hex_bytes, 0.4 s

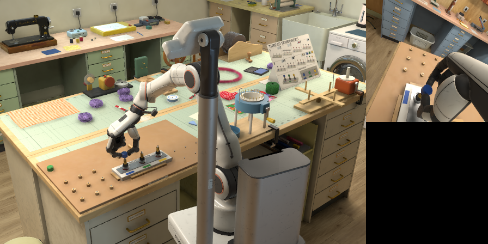R -249 946 1554, 5 99 -11, -92 0 -39, 10, tips 24 44 154, 26 87 156, 9 64 89, -14 60 80, -31 60 72. Base. Camera 1042, 0 45 89, 100 0 0

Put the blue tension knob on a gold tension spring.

7FF7EF838800800800FFF800800800800800800800800800800800800800800800800800800
